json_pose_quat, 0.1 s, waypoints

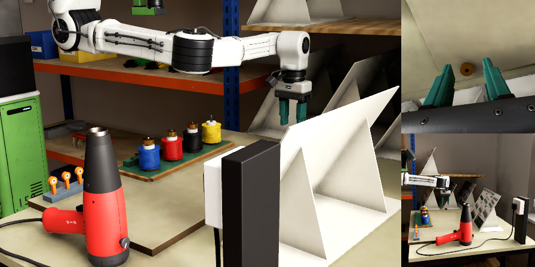R 795 372 98, 0 0 -100, -100 10 0, 44. Base. Camera 1458 -906 484, -59 76 -28, 79 61 -3
{"arm": {"position": [0.795, 0.372, 0.098], "rotation": [0.000, -0.672, 0.740, 0.002], "gripper": 0.044}, "base": [0.000, 0.000, 0.000]}

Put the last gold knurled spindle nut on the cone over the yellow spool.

{"arm": {"position": [0.804, 0.396, 0.093]}}
